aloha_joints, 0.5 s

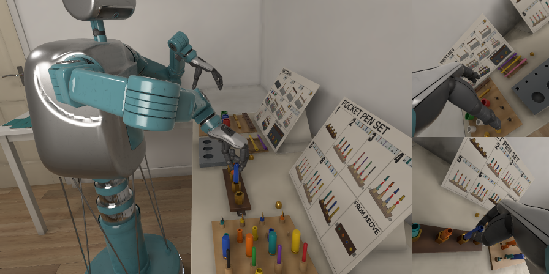R joints 98 47 -109 126 -139 90 -65, 472 -226 91, 3 -1 -100, 87 -49 3, 1, tips 15 36 124, 15 61 125, 6 44 64. L joints 51 48 -23 143 52 -115 56, 409 238 225, 0 0 -100, -100 0 0, 96, tips 15 12 123, 21 -106 124, 4 -106 125. Torso joints 285. Base. Camera 388 -909 492, 0 92 -40, 100 -3 -7
[0.899, 0.831, -0.403, 2.503, 0.916, -2.011, 0.977, 1.00, 0.015, 0.012, 0.123, 0.021, -0.106, 0.124, 0.004, -0.106, 0.125, 1.704, 0.826, -1.911, 2.202, -2.421, 1.564, -1.126, 0.01, 0.015, 0.036, 0.124, 0.015, 0.061, 0.125, 0.006, 0.044, 0.064, 0.285, 0.000, 0.000, 0.000]

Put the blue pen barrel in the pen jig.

[0.899, 0.831, -0.403, 2.503, 0.916, -2.011, 0.977, 1.00, 0.015, 0.012, 0.123, 0.021, -0.106, 0.124, 0.004, -0.106, 0.125, 1.693, 0.823, -1.917, 2.195, -2.435, 1.557, -1.122, 0.00, 0.016, 0.044, 0.121, 0.016, 0.054, 0.123, 0.006, 0.044, 0.064, 0.285, 0.000, 0.000, 0.000]
